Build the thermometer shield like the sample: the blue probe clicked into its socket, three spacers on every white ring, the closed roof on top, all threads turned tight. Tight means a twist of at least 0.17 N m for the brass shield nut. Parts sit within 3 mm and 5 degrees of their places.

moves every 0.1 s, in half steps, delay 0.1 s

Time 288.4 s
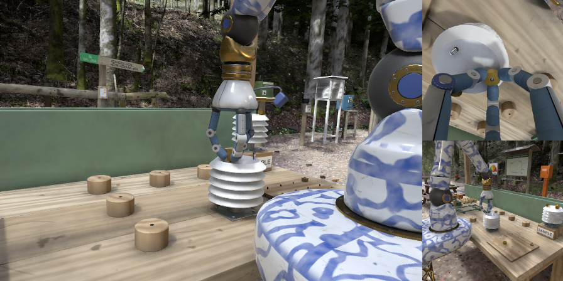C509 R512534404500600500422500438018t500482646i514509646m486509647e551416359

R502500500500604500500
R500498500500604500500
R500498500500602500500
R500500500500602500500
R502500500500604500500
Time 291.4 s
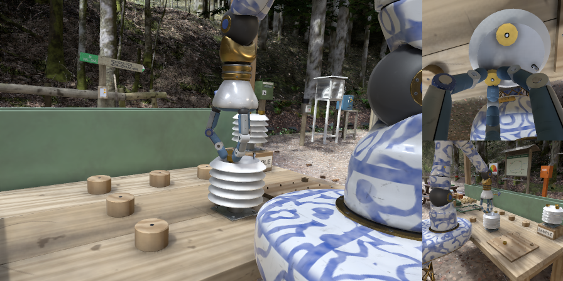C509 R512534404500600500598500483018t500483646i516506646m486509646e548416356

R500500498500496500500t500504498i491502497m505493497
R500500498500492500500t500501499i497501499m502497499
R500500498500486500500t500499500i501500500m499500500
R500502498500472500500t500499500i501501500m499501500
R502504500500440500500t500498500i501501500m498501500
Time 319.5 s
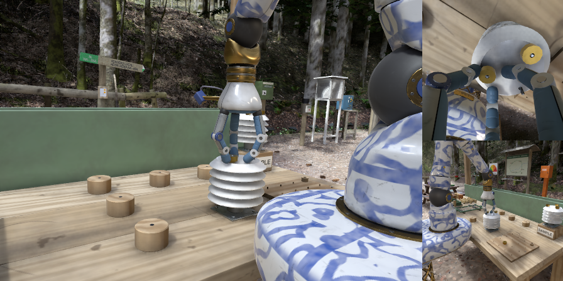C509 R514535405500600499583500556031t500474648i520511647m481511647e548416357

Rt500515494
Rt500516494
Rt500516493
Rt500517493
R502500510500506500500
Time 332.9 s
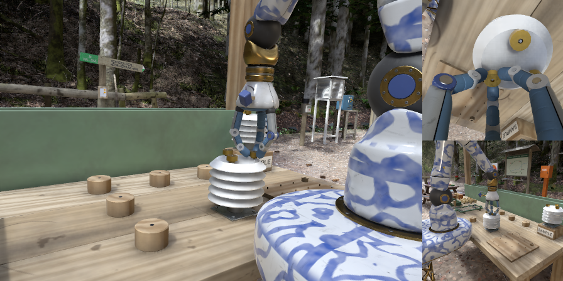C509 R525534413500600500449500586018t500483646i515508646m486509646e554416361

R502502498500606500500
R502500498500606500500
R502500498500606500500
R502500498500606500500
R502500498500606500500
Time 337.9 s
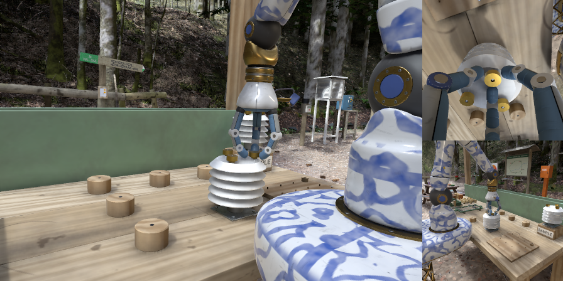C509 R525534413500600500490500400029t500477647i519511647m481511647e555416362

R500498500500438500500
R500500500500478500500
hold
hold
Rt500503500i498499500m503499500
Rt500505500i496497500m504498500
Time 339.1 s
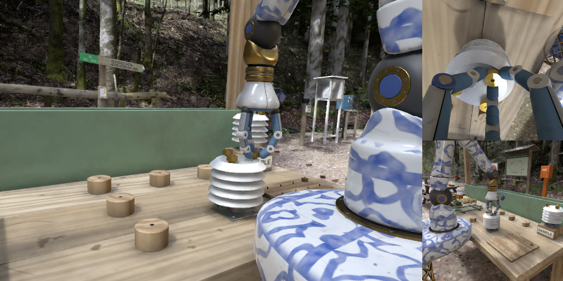C509 R525534413500600500528500404021t500480647i517510647m486508648e556416362

R502500500500506500500t500510496i488493494m510495494
R502500500500546500500
R500500500500588500500i489494495
R500500500500604500500i488495494m510494494
R500498500500610500500t500510496i486494494m511493494
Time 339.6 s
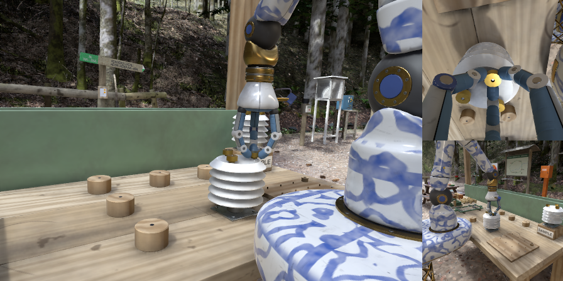C509 R525534413500600500484500401018t500483647i516508647m486508646e556416362

R500498498500610500500t500511495i485494493m512492493
R500500498500608500500i484493492m513492492
R500500500500608500500
R500498500498610500500i485494492
R500498500500610502500t500512495
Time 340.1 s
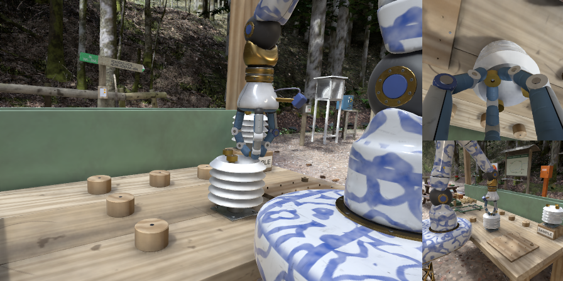C509 R525534413500600500407500463018t500483647i515508647m486508646e555416361

R500498500500610500500
R500498498500610500500
R498500500500610500500
R500498500500610502500
R500498500500610502500
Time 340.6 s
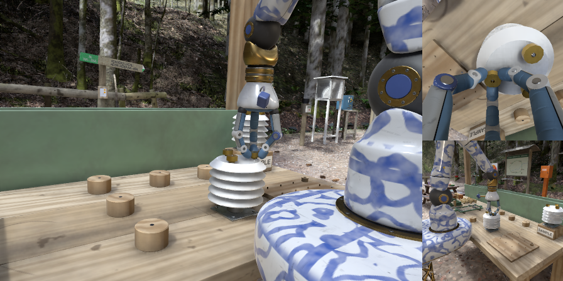C509 R525534413500600500421500562018t500483647i514509646m485508646e554416361

R500498500500610500500
R500498500500610500500
R500498500500608500500
R500498500500610500500
R500498500500610500500
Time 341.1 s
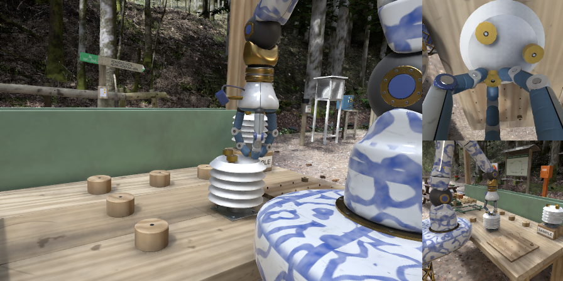C509 R525534413500600500513500599018t500483647i515509647m485508646e554416361

R500498500500610500500
R500498500500610500500
R500498500502608500500
R500498500502608500500
R500498500500610502500
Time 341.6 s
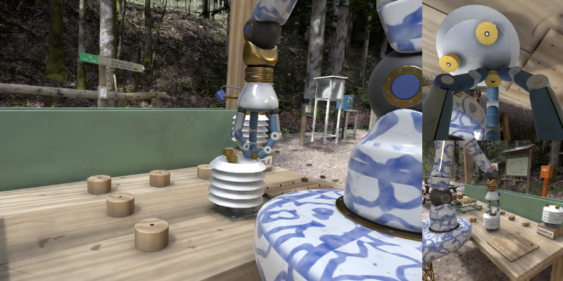C509 R525534413500600500592500539018t500484647i515509647m486508646e553416361

R500498500500610500500i484494492
R502498500500610500500
R500498500500610500500
R502498500500602500500
R500498498500564500500m514493493
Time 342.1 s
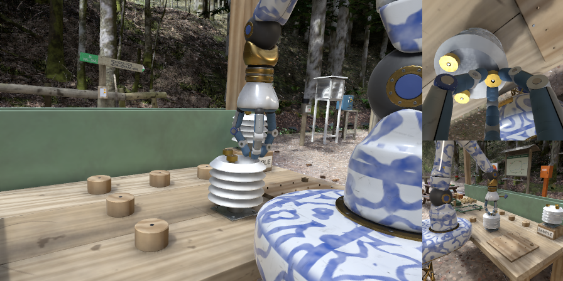C509 R525534413500600500581500441018t500484647i514510647m485508646e553416360

hold
hold
hold
R500498498500496500500t500506498i492497497m508496497
R500498498500492500500t500499500i499500500m500499500
R500498498500484500500i501500500m499500500
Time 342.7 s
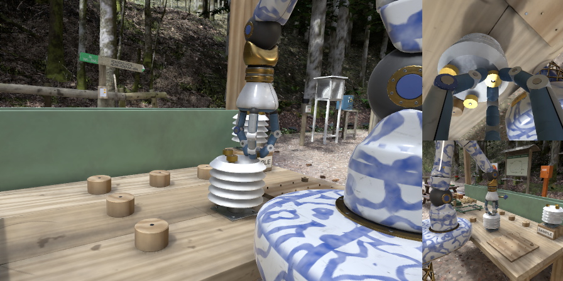C509 R525534413500600500568500427018t500483647i515510647m485509647e553416360

R500498500500470500500t500499499i501501499m499501499
R500500500500440500500t500499499i501501499m498502499
R502500500500410500500t500498500i502501500m498502500
R502500500500396498500t500496500i503501500m497502500
R500500500500394498500
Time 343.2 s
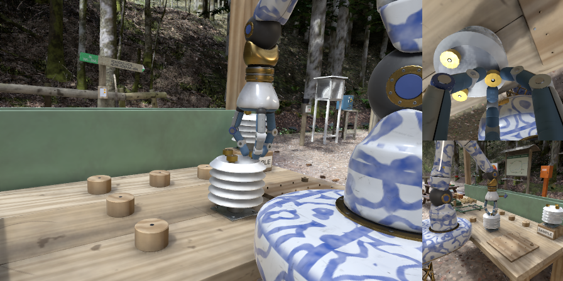C509 R525534413500600500594500465024t500481646i517511647m483510646e553416360

R500500500500394500500
R500498500500392500500i501500500
R500498500500392500500
R500500500500392500500i500499500
R500500500500392500500
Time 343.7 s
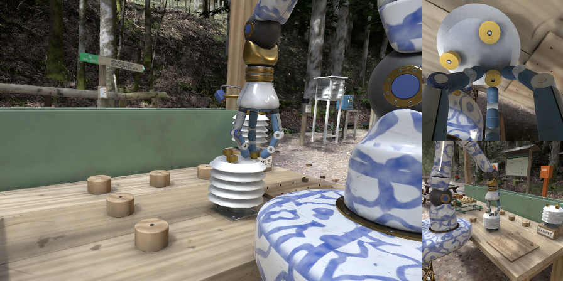C509 R525534413500600500579499561029t500477646i519512647m481511646e554416360

R500500500500394500500
R500500500498394500500
R500500500498394500500
R500500500500394500500
R500500500500392500500
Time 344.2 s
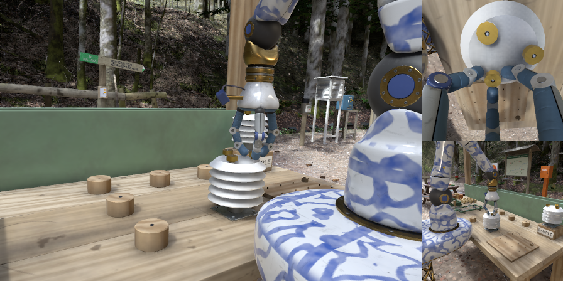C509 R525534413500600500491500600029t500477646i519511647m481511646e554416361

R500498500500392500500
R500498500500392500500
R500500500500392500500
R500500500500394500500
R500500500500392500500
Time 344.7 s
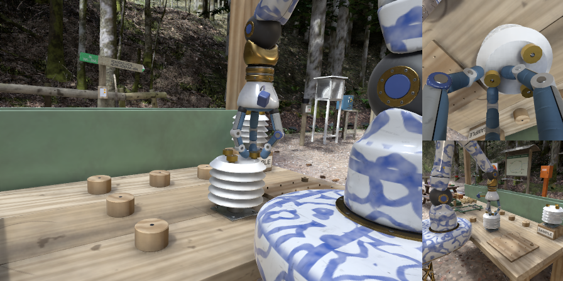C509 R525534413500600500410500544029t500477646i519511647m481511646e555416361

R500500500502392500500
R500500500502394500500
R500500500500394500500
R500500500500392500500
R500500500500392500500
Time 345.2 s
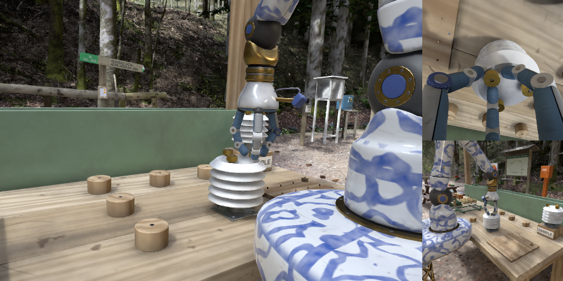C509 R525534413500600500415500447029t500477646i519511647m481511646e555416361

R500498500500394500500
R500498500500394500500
R500500500502394500500
R500500500502400500500
R502500500500438500500
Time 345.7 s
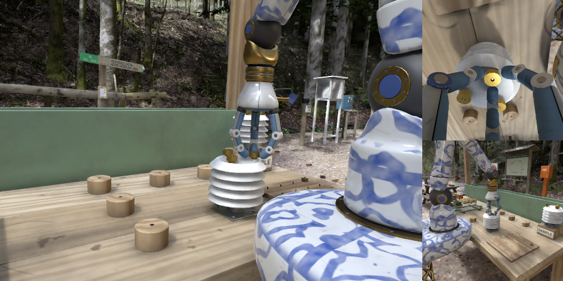C509 R525534413500600500500500400029t500477646i519511647m481511646e556416362

hold
R500500500500498500500
hold
Rt500502500i497498500m502499500
Rt500505500i495497500m504498500
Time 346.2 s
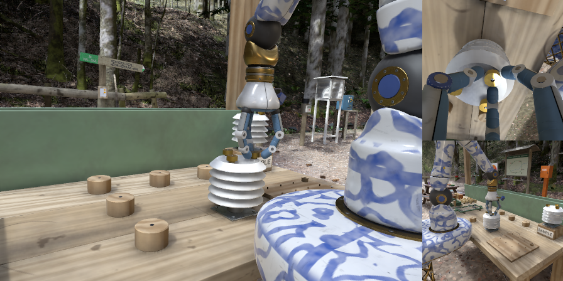C509 R525534413500600500527500404029t500477646i519511647m481511646e556416362

hold
Rt500505500i495497500m504498500
Rt500499500i499500499m504498500
Rt500501500i498499499m501499500
Rt500505498i493496496m505497497
Rt500509496i488493494m509495495
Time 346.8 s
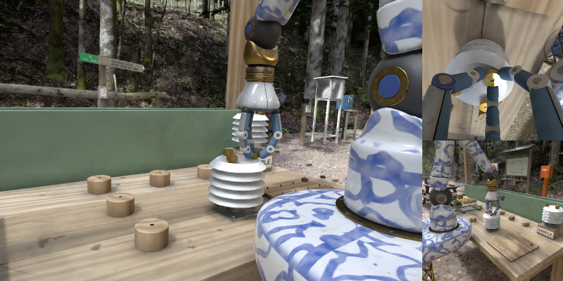C509 R525534413500600500527500404021t500481647i516509647m485509647e556416362

R500500500500506500500
R500498500500546500500
R500498500500588500500i490494495
R500498500500606500500t500508497i489493495m509494496
R500498500500610500500t500509496i488493494m510493494
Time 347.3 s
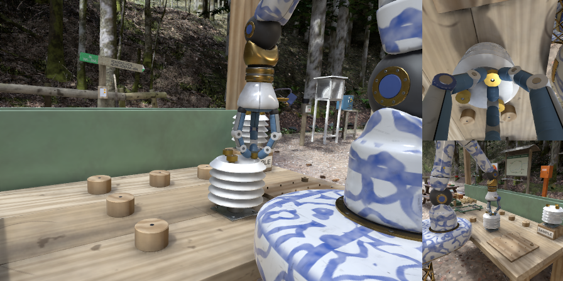C509 R525534413500600500483500401018t500483646i515508647m485509646e556416362

R500498500500608500500t500510496i486492493m512493494
R500498500500608500500t500511495i486492492m512493493
R500498500500610500500
R500498500500610500500
R500498500498610500500
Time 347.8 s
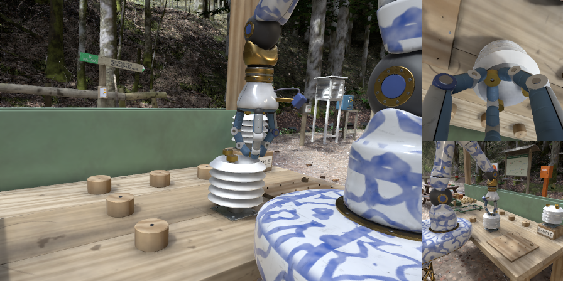C509 R525534413500600501407500464018t500483646i514508647m486508646e555416361

R502498498498610502500
R500498498500610500500
R500498498500608500500
R500498498500610500500
R500498498500610500500
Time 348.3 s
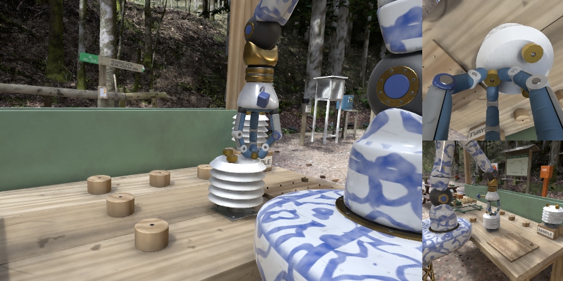C509 R525534413500600500421500562018t500483646i514509646m485509646e555416361

R500498498500610500500
R500498498500610500500
R500498498500610500500
R500498500500610500500
R500498500500608502500
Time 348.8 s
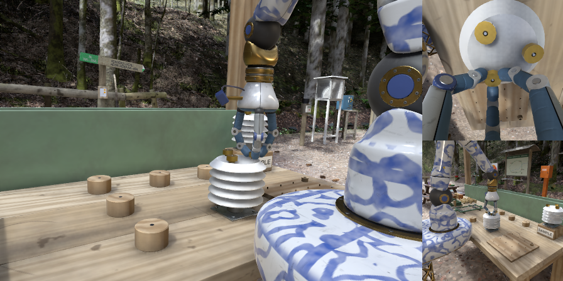C509 R525534413501600500514500599018t500483646i514509646m485509646e554416361

R498498500500610502500
R498498500500610500500
R500498500500608500500i487490493m513492493
R500498500500610500500
R498498500500610500500
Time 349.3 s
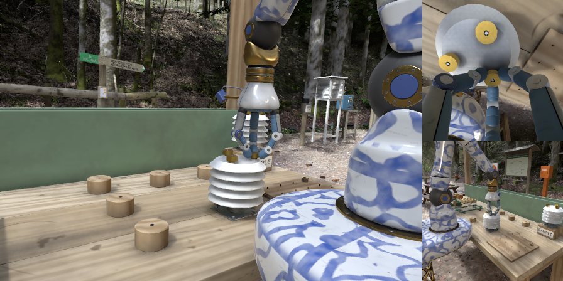C509 R525534413500600500592500539018t500483646i515508647m485509646e554416361

R498498500500610500500
R500498500500610500500
R500498500500610500500
R500498500500600500500
R500498502500562500500
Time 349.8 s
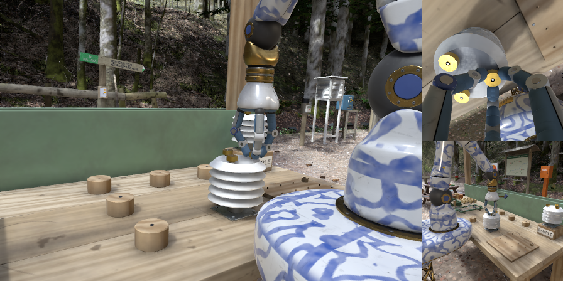C509 R525534413500600500580500441018t500483646i515508647m486509646e553416360

R500498500500522500500
Rt500509496i488493493m510493494
Rt500507496i489494494m508494495
Rt500507497m507494496
Ri490494495
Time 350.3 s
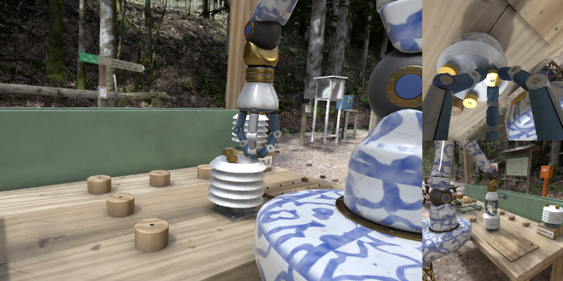C509 R525534413500600500568500427018t500483646i515508647m486509646e553416360

R500496502m508495496
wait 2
R500496502500498500500t500506497i491495496m507495496
R500496500500494500500t500502499i497498499m503498499
R500496500500484500500t500499500i501500500m499500500
R500496500500472500500t500498500i501500500m499501500
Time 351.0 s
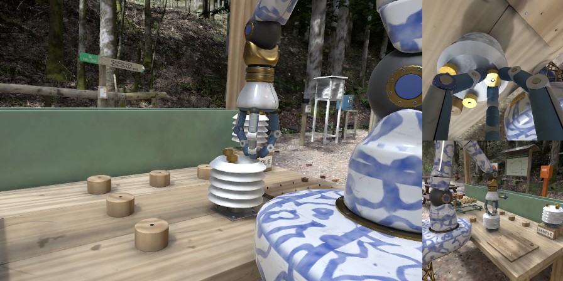C509 R525534413500600500570500428019t500483646i515509647m485509646e553416360

R500498500500440500500t500498500i502500500m499501500
R500500500500410500500t500497500i502501500m498501500
R500500502502396500500i503501499m498501500
R500500500500392500500
R500500500500394500500t500499500m499501500
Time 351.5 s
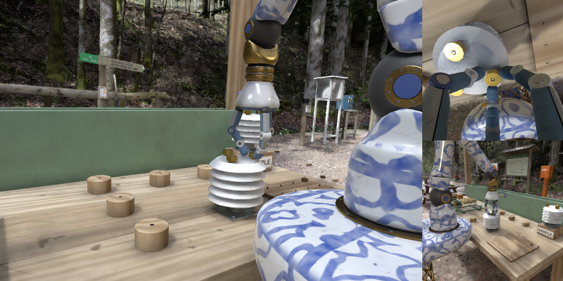C509 R525533413500600500599500485026t500479647i518510647m482510647e553416360

R500500500500394500500m499501500
R502500500500394500500
R500500500500394500500
R500500500500392500500
R500500500500394500500
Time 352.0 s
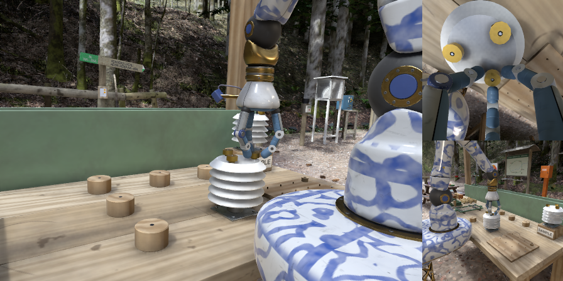C509 R525534413500600500566500575029t500478647i520511647m481511647e554416361

R500498500500394500500
R500498500500392500500
R500500500500394500500
R500500500500394500500
R500500500500394498500
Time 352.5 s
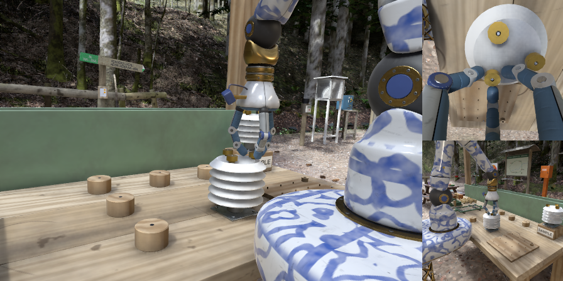C509 R525533413500600500471500596029t500478647i520511647m481511647e555416361

R500500500500392498500
R500500500500394500500
R500500500500394500500
R500498500500392500500
R500500500500392500500
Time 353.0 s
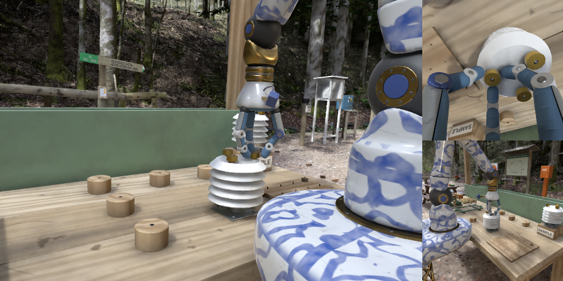C509 R525534413500600500403500526029t500478647i520511647m481511647e555416361

R500500500500394500500
R500500500500394500500
R500500500500394500500
R500500500500394500500
R500498500500394500500
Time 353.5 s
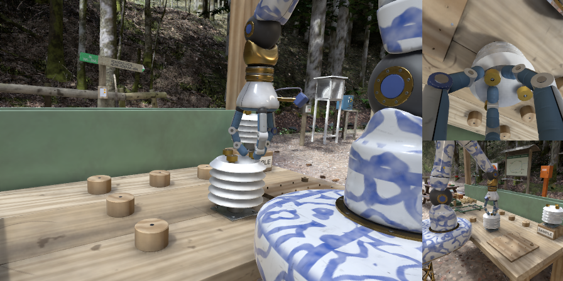C509 R525534413500600500427500431029t500478647i520511647m481511647e555416362

R500498500500394500500
R500500500502392500500
R500500500502400500500
R500500500500438500500
R500500500500478500500
